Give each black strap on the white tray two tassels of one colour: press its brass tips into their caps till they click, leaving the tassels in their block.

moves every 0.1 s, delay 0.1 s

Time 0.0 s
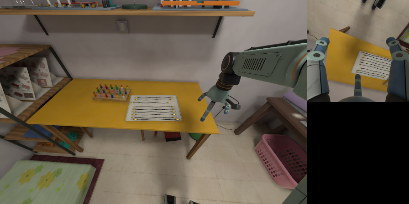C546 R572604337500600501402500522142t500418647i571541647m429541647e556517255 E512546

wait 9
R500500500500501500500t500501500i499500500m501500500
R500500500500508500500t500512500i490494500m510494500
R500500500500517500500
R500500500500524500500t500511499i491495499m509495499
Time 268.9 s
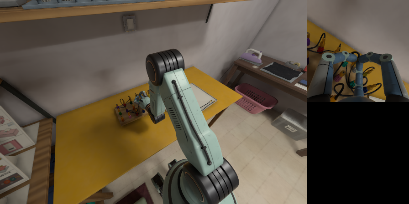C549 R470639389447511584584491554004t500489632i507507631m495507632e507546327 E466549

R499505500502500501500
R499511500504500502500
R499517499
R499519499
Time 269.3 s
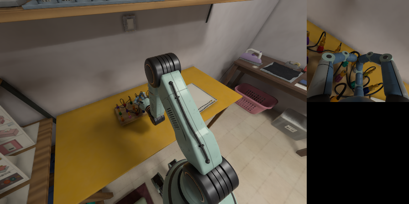C549 R470644389447507584584490554004t500489632i507507631m495507632e504553330 E466549

R500516500
R501511500
R500505500
hold
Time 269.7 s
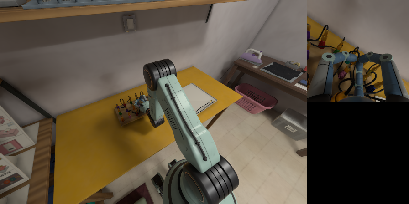C549 R470648389447507584584490554004t500489632i507507631m495507632e503557333 E466549

R500500500
hold
hold
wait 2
R500503500
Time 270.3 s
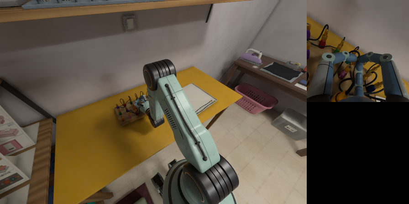C549 R470649389447507584584490554004t500489632i507507632m495507632e503558333 E466549

R501506499
R501506500
R500505502
R500505501499500501500
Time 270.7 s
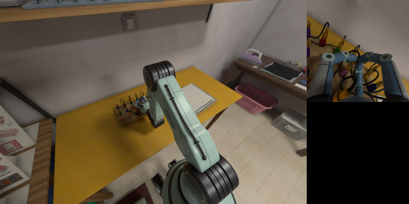C549 R470651389447507584584490554004t500489632i507507632m495507632e503559334 E466549

R500504500
R500503499i489491491m509490490
Rt500512493i487490489m511489489
R500502500499501500500t500513492i486490487m512488487
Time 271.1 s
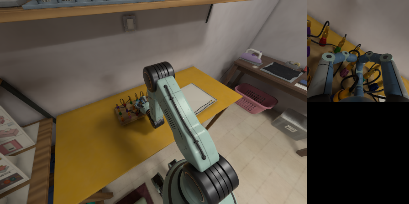C549 R470652389447507584584492554004t500489632i507507632m495507632e503561335 E466549

Rt500514491i485489486m513488486
R500501500500500500500
hold
Rt500515490i484488485m514487484
R500504500499500501500t500515489i483488483m515487483
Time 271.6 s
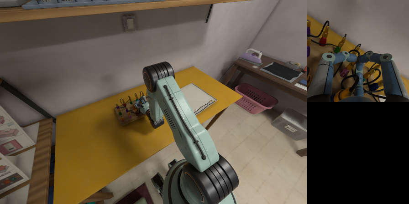C549 R470652389447507585584492553004t500489632i508507632m496507632e502561335 E466549

R500506500498500502500
R500507500
R500507500498500500500
hold
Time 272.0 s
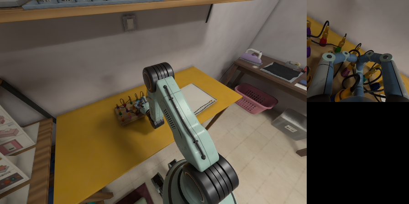C549 R470653389447507584584494553004t500489632i508507632m496507632e502562335 E466549

hold
hold
R500501499m515488483
R500500499t500510493i488491489m509491489
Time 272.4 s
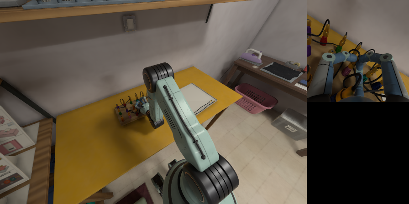C549 R470654389447508584584495554004t500489632i508507632m496507632e502562335 E466549

R500499500t500499498i500498497m497499497
Rt500491500i509503500m488504500
Rt500490501i511504501m486505501
Rt500490502i511505502m486504502
